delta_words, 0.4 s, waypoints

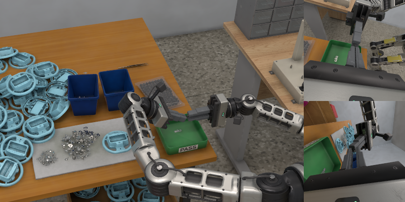R 171 1170 1245, -95 1 -30, 0 -100 0, 11. L 139 1171 1235, 83 50 26, 30 0 -95, 1. Camera 1304, 2 66 75, 100 -3 0

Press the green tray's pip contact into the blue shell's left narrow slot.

R right 0 open 17 L right 0 tipaway 0 close 1
